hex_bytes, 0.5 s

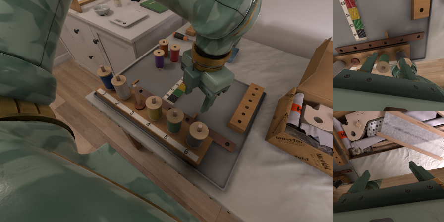R 584 141 -3, 0 100 0, 81 0 -59, 110. L 82 287 225, 1 100 2, 50 1 -87, 62. Base. Head 36 57. Camera 464, 0 84 54, 100 0 0

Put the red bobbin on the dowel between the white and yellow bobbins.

800800800800800800000A712E98DE84389D3CF672800800800800800
